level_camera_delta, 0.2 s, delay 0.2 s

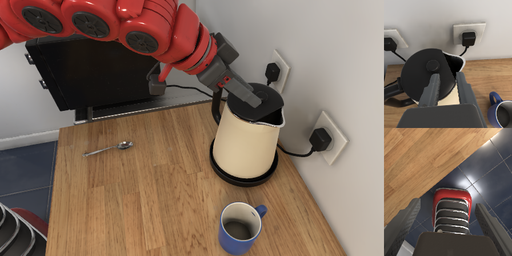R -289 284 85, 0 100 0, -52 0 -85, 80. L 103 324 359, 67 72 18, 27 0 -96, 23. Camera 602, 0 76 65, 100 0 0

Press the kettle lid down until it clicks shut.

R499500501500500500500 L472454494500500501557
